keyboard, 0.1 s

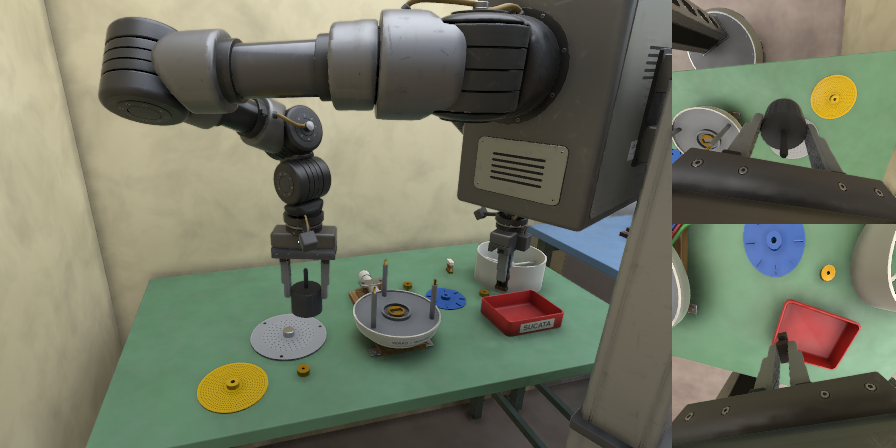R 402 458 878, 0 100 0, 69 0 72, 13. L -56 375 660, 0 100 0, -100 0 7, 57. Base. Camera 596, 0 35 94, 100 0 0

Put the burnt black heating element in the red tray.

R> d14 f10 w4 e4 x13 L> x10
